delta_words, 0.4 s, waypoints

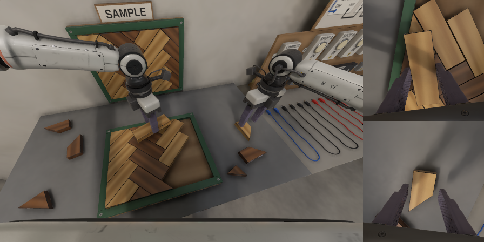R 288 443 351, 0 100 -1, 92 0 39, 59. L -118 413 309, 0 100 1, 61 0 -79, 49. Base. Head 0 52. Camera 498, 0 78 62, 100 0 0

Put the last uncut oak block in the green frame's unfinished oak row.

R right 0 L right 87 down 8 near 106 ccw 19 close 10 B500500500 E500500
